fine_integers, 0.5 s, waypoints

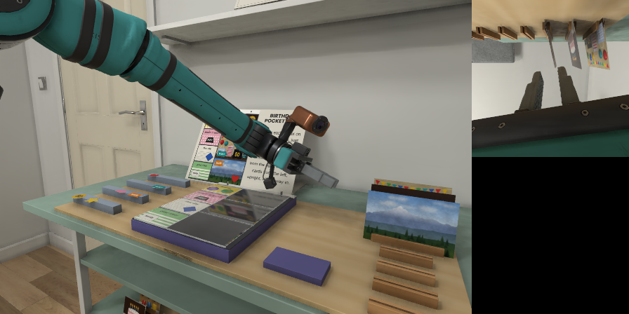R 633 -510 115, -34 -87 -36, 94 -27 -22, 24. Camera -8 -464 288, 95 26 -19, 26 -97 0
63251,-51017,11544,16822,14711,-13503,2376

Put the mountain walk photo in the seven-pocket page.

61873,-55722,9496,16250,14402,-13975,2376
